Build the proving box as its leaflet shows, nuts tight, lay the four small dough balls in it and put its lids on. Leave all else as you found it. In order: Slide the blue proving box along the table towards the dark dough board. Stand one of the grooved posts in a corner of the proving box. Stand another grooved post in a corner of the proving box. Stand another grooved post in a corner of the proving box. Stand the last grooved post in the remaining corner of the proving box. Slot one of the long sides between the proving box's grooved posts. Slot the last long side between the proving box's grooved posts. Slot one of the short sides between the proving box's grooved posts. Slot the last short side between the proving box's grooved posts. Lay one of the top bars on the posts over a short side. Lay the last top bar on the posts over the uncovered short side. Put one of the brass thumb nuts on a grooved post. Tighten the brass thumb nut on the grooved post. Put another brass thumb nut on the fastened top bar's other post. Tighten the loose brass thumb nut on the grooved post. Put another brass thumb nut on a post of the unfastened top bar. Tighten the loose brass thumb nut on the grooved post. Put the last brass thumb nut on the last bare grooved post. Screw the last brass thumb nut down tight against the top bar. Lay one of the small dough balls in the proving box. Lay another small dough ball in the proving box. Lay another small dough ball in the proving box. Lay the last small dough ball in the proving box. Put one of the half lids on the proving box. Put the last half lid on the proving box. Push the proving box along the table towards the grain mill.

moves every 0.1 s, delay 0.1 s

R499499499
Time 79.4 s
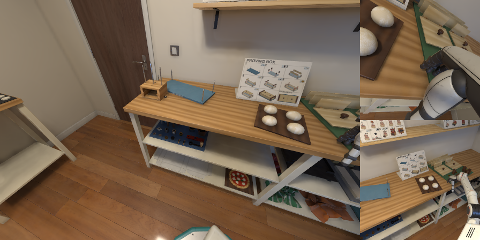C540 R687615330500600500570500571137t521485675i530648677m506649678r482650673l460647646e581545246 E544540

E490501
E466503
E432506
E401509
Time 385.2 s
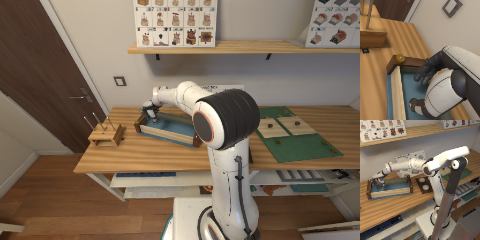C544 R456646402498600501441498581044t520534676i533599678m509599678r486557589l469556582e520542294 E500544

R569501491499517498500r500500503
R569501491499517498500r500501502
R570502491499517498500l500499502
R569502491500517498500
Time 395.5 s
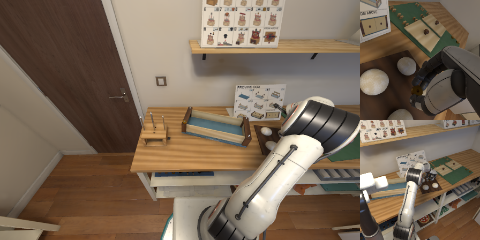C544 R677659376500600500596500526020t521542676i534583678m508584678r486561580l469559572e577552297 E500544

B500514500
hold
hold
hold
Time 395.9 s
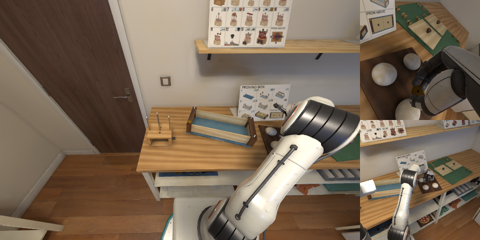C544 R677659376500600500596500526020t521542676i534582678m508584678r486561580l469559572e577552297 E500544

hold
hold
R491489495500499500500
R481481494500496500500
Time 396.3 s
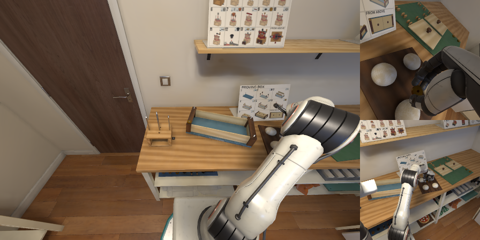C544 R676660376500600500596500526020t521542676i534582678m508584678r486561580l469559572e577552297 E500544

R464479504500488500500
R450486517500479500500
R441491527500474500500
R439493531500472501500
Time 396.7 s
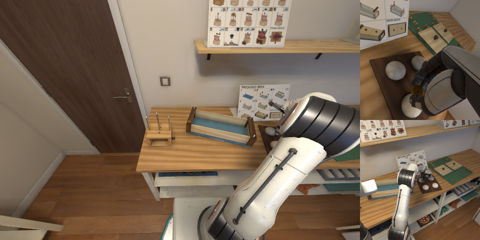C544 R663653378501600500590499543020t522542676i534582678m508584678r486561580l469559572e568546292 E500544

R438494533500470502500
R438494533500470502500
R438494533501471502500
R438494534501470502500
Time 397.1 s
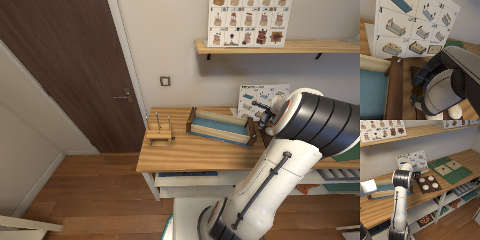C544 R637650392501600499565500576020t522542676i534582678m508584678r486561580l469559572e561542290 E500544

R438494534501470502500
R438494534501470502500
R439494533501471502500
R438494533501471503500
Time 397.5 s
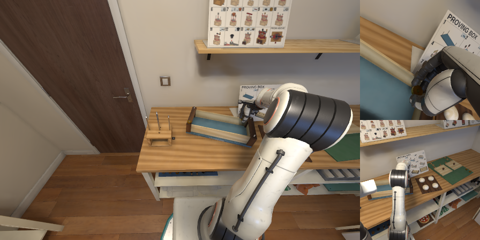C544 R612648407502600499526501597020t522542676i534582678m508584678r486561580l469559572e558543293 E500544

R438495533501471503500
R438494534501470502500
R439494533501471502500
R439494533501471502500
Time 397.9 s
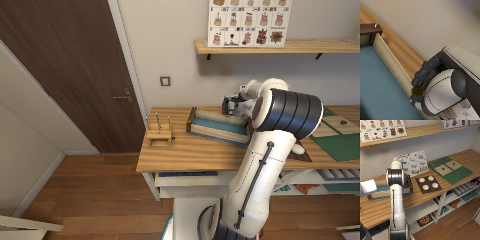C544 R586646422502600499482502598020t522542676i534582678m508584678r486561580l469559572e556547302 E500544

R438494533501471502500
R438494533501471502500
R442495531500473502500
R447496528500475502500
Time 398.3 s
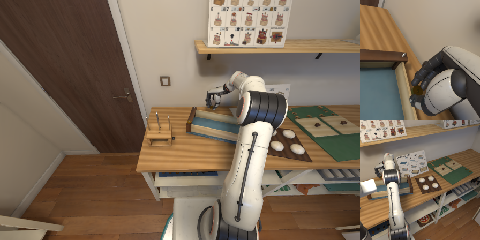C544 R563644435502600499447502585020t522542676i534582678m508584678r486561580l469559572e553556316 E500544

R456497524501479502500
R466498518501484502500
R472499515500487502500
R475500514500488502500
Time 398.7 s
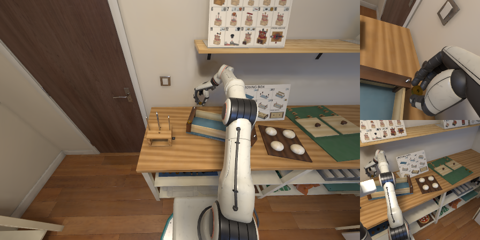C544 R541642448501600500420501559020t522542676i534582678m508584678r486561580l469559572e550572331 E500544

R479506511500490501500
R486513506500493501500
R493512502
R498505500
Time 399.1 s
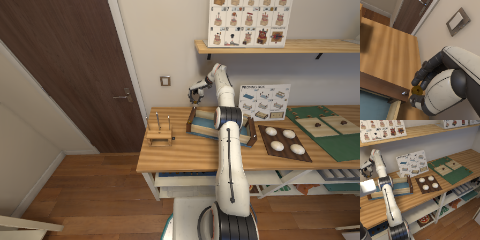C544 R532645453501600499412501547020t522542676i534582678m508584678r486561580l469559572e549588340 E500544

hold
hold
hold
hold
hold
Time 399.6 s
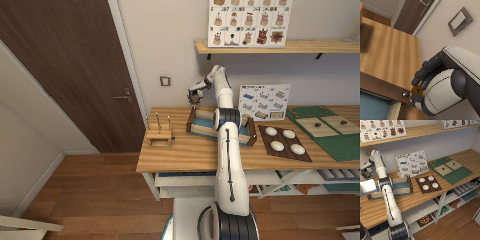C544 R531646453500600499411500546020t522542676i534582678m508584678r486561580l469559572e548589341 E500544

R502500499
hold
hold
hold
R499500491
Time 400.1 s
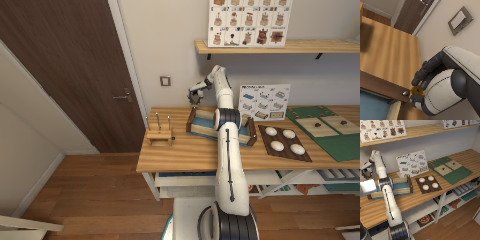C544 R532647453500600499411500546020t522542676i534582678m508584678r486561580l469559572e549590341 E500544

R499502485
R500503486501500500500
R500505491
R500506495
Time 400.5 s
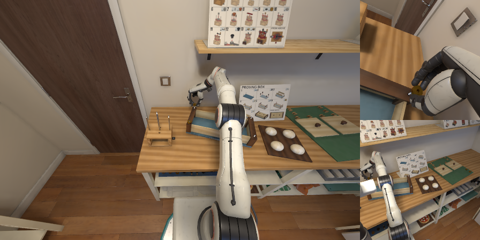C544 R532648450500600500411500546020t522542676i534582678m508584678r486561580l469559572e548580337 E500544

R500506497
hold
hold
hold
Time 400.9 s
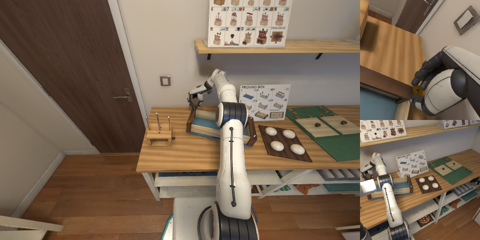C544 R531651448500600500411500546020t522542676i534582678m508584678r486561580l469559572e548578335 E500544

hold
R500501499
R500504499
R500505499
R500504499500503500500
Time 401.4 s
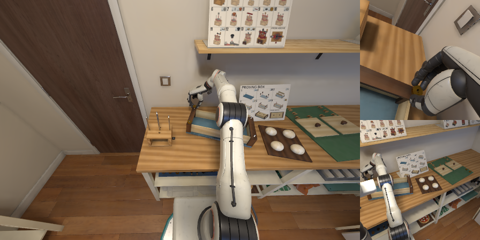C544 R531652448500600500411500546020t522542676i534582678m508584678r486561580l469559572e548578336 E500544

R500502499500513500500
R500501499500524500500
R501500499501531500500
R501500499501534500500
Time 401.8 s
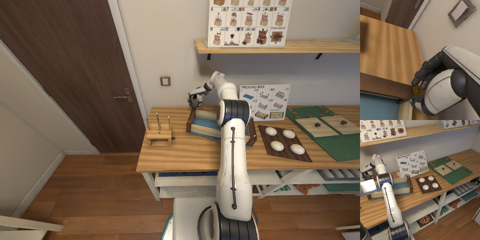C544 R531653449499600499422500562019t522542676i534582678m508584677r486561580l469559572e547571331 E500544

R501500499501534499500
R501501499500531499500
R501500499501528499500
R501500498501526498500
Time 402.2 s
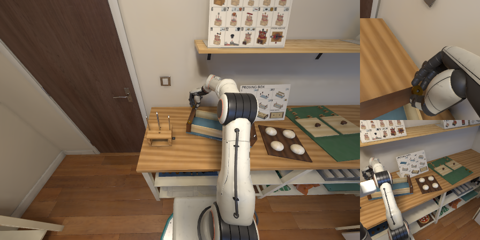C544 R532653449498600499460500592019t522542676i534582678m508584677r486561580l469559572e542560322 E500544

R501500498500523498500
R501500499500521499500t500516496i497491497m500490496
R501500499500521499500
R501500498500521499500
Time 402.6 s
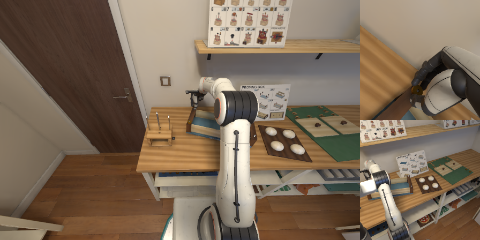C544 R532653449498600500494500600019t522542676i534582678m508584678r486561580l469559572e538555318 E500544

R501501498500523498500
R502501498499525498500
R502500498499528499500
R502500498500533499500
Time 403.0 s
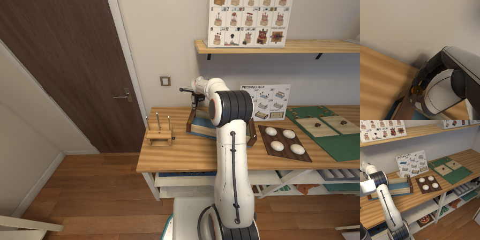C544 R532653449498600500528500596020t521543676i534583678m508584678r486561580l469559572e534555317 E500544

R502500498500537498500
R502500498499540498500
R502500498499541498500
R502500497499538499500
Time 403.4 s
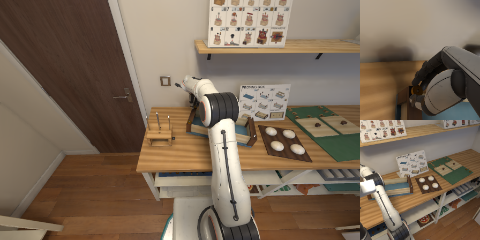C544 R532653449498600501573501569020t521542677i534583678m509584678r486561580l469559572e527561323 E500544

R502500497498535499500m500492496
R502500497498527499500t500508498i499496499m500496498
R501500497499515499500t499500500i500501500m500501500
R501499497499506500500t500499500m500501500
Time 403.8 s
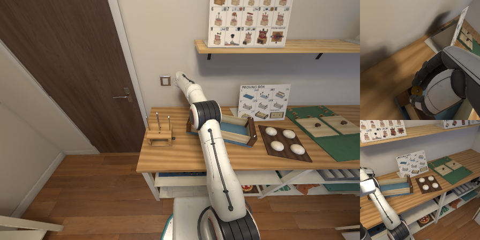C544 R533653449499600501597500524020t522542677i534583678m509584677r486561580l469559572e522576333 E500544

R501497498t499498500i500501500m500501500
R501495498499493500500t500498500i500501500m500502500
R499494498499480500500t500497500i499502500m500503500
R498492497500471500500i499503499m500504500
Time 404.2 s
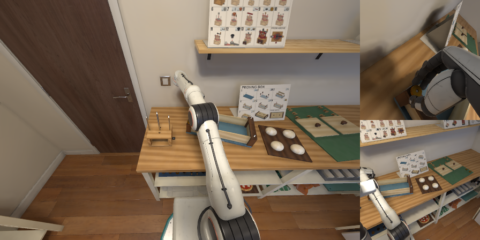C544 R533652448499600500598501520025t522540677i534586679m509585678r486561580l469559572e522578334 E500544

R499494497501466500500t500499500i499502499
R500497498501463501500t500501500m500501500
R501499498501462501500t500502500i500503500m500502500r500499502l500499502
R501498498501462501500t500502500i501503500m500502500r500498506l501496504
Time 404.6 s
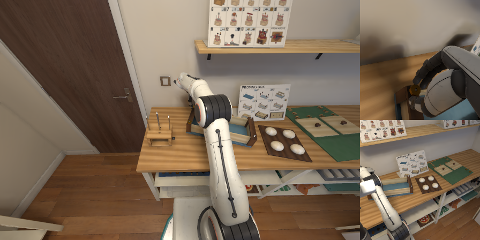C544 R532651448500600499575501566030t522538677i533589678m509590678r486561580l469559572e526562324 E500544

R501497498501464501500t500502500m500502500r500498505l500498507
R501498499502468502500l500499505
R502498499502473502500r500500503l501500505
R502498499501476502500r500500503l501499504
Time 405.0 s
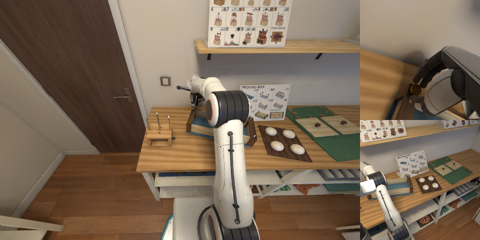C544 R532651448501600499531501595030t522540677i534592678m509592678r486559585l469556579e533555317 E500544

R502498499501477502500l501500502
R502498499501478501500r500500503l501500503
R502498499501478501500r500500503
R501498499500477502500r500500503
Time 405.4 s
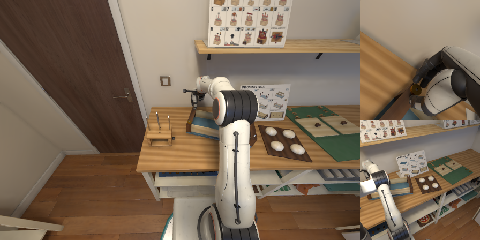C544 R532651448501600499497501600030t522540677i534592678m509592678r486559589l470556582e537554316 E500544

R502499500500476502500r500499502l500500501
R501499500501474502500r500499502
R501499500501473502500
R502498500500470502500
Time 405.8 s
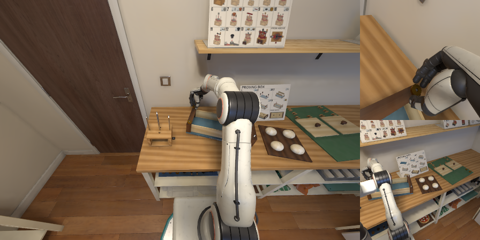C544 R532651448501600500461501592030t522540677i534592678m509592678r486558592l470555585e541557320 E500544

R502498500500467501500
R502501499500467501500r500500501
R501504499499470502500t499501500
R501505499499479502500t499506500i500495500m500495500
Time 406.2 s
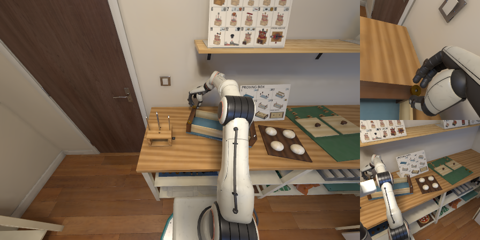C544 R532651448501600501424500565030t522540677i534592678m509592678r486557593l470555585e546568329 E500544

R500504500499489501500t500506500
R500501499499495501500t500506500i500495500m500495500
Rt500500499i500495500m500501500
Rt500500499i500498500
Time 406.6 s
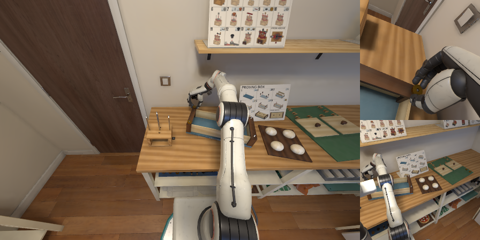C544 R532652448500600500412500547022t521544677i534587678m509588678r486557594l470555585e548578335 E500544

Rt501509498i499497499m500496498r500500499l500500499
Rt501515496i498496498m500492497r500500496l501500496
R500499499l501501496
Rt501513497r500500496l501501496
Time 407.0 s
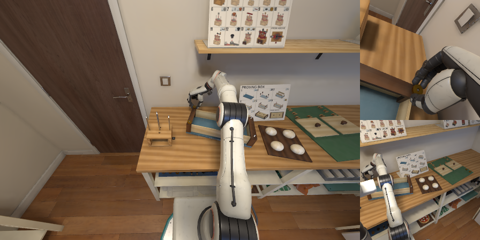C544 R532653448499600500412500547020t521546677i534586678m509588678r486557592l470555583e549578336 E500544

Ri499495499r500500496l501501496
R499499499501503500500r500500496
R499499499500514500500m500493498r499501496l500501497
R500499499500525500500t501515496i499494498m500492497r499501496l500501497
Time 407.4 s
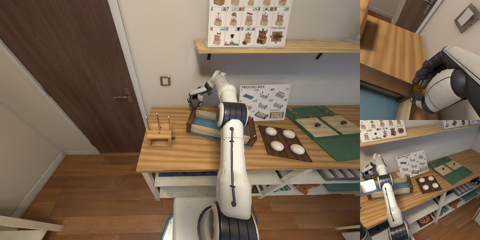C544 R532653448499600500412500548020t521546677i533586678m509588678r486557587l470557578e548577335 E500544

R500499499501531499500t501514496i499495498r500501496l500501497
R500499499501534499500t502516496i499494498r500501496l500501497
R500499499501533500500t502517495m499491497
R500499499501531499500t502518495i499493498r499502498l500501498
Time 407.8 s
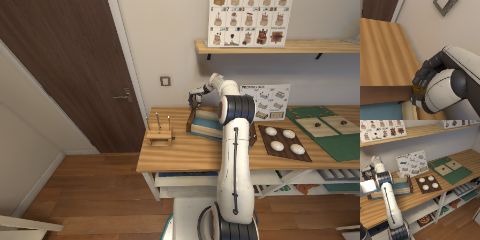C544 R532653448499600499440500580020t521546677i534586678m509588678r486558582l470558574e545564326 E500544

R500499499501527499500
R500499499501525499500r500502499
R500499499501523499500
R500499499501522498500
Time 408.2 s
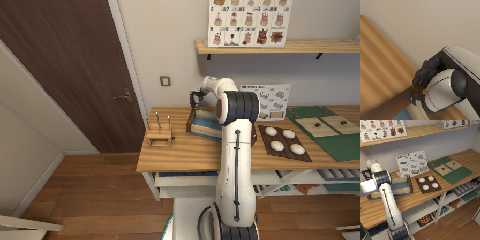C544 R532653448498600499479500598019t522547677i534586678m508588678r486560580l469559572e540556319 E500544

R500499499500521498500
R500499499500521499500
R501499499500523499500
R501499499500525498500
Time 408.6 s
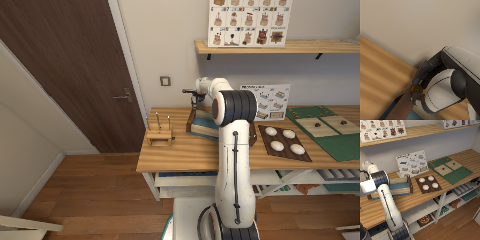C544 R532653448498600500511500599019t522547677i534586678m508588678r486561580l469559572e536554316 E500544

R500499499499528498500
R501499500499533499500t500516495m500490496r499501499
R501499500500537499500
R501498499500539498500
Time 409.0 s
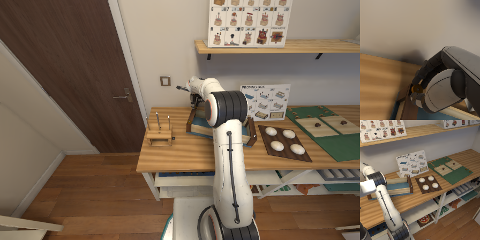C544 R532653448498600500551501586019t522547677i534586678m508588678r486561580l469559572e531557319 E500544

R501498499499540498500
R502498499499537498500
R502498499499533499500
R502498499499526499500t500509498i499496499m500495498
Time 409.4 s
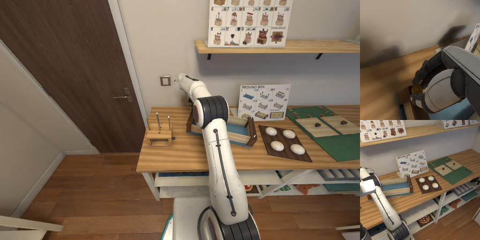C544 R532653448499600501589501545019t522547677i534586678m508588678r485561579l469559572e524568328 E500544

R502498499499516499500t500501500i500501500m500501500
R502498498499507500500t500499500
R502496498t500499500i500502500m500502500
R502495498499494500500t500498500i500502500m500502500
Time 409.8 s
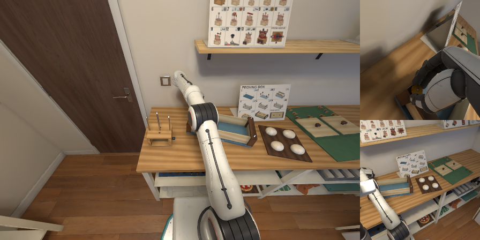C544 R532652448499600501598500519022t521545677i534587678m508589678r485561579l469559572e521579335 E500544

R501495498500482500500i500502500m500503500
R500495498500473500500t500497500i500503500
R500496497500466500500i500503500r500499502l500499502
R500498498501462500500r500497509l501497508
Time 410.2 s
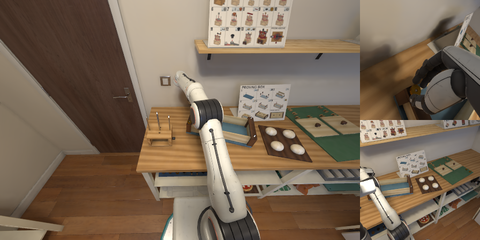C544 R532651448500600499591501541027t521543677i534590678m508592678r485561579l469559572e523570330 E500544

R501499498501461501500i499501500r501498506l500498506
R501498498501463502500r501496506l501497505
R501498498501464502500m501500500r500497505l501498504
R502498498502468501500
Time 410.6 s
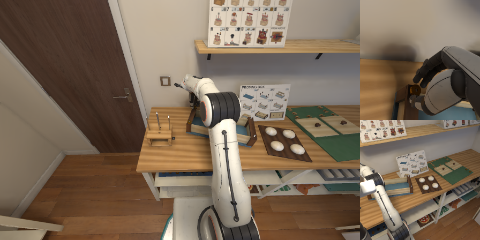C544 R532651448500600498555501583030t521541677i534592678m508592678r486558587l469556579e530557320 E500544

R502499498502472501500r500500503
R502499498501475502500r500501502l501501502
R501498499501477502500r500501502
R501499499500478502500l500501502
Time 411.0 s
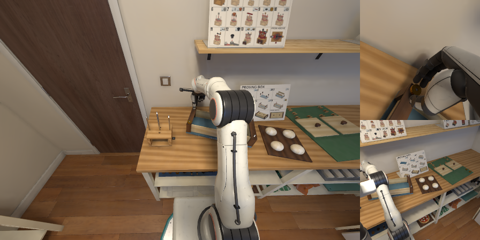C544 R532651448501600499514501599030t521541677i533592678m509592678r486556592l470555583e535554316 E500544

R501499499500478502500r500501501
R501499500501477502500
R502498500501476501500
R501499499500475501500
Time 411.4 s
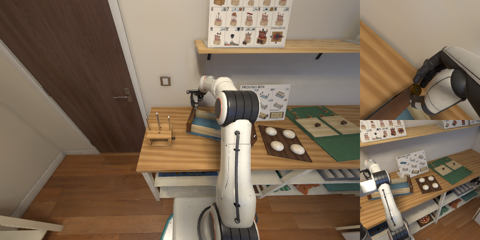C544 R532651448501600500480501598030t521541677i533592678m509592678r486557593l470556585e539555318 E500544

R501499499500474502500
R501499500500471502500
R501499500500466502500
R501501499499467502500
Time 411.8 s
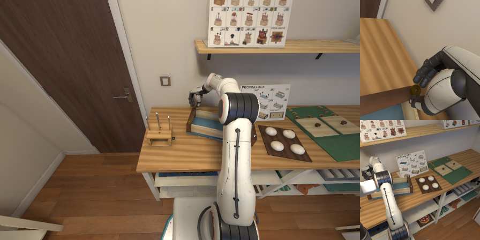C544 R532650448501600500443501582030t521541677i533592678m509592678r486557594l470556585e544561323 E500544

R501504499499470502500
R500506499499478502500t500507500i500494500m500494500
R500504499499488501500
R500501499499495501500t500507500i500494500m500494500
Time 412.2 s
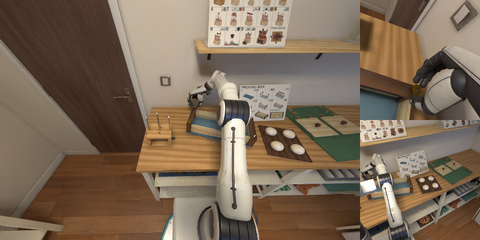C544 R532652448500600501414500551027t521543677i533591678m509591678r486557594l470556585e548575333 E500544

Rt500503499i500498500m500498499
Rt500510497i500497499m499495498r500500498l501500498
Rt501516494i499494497m499492496r500500496l501500496
Rt501520494i499492497m499490496r500500496
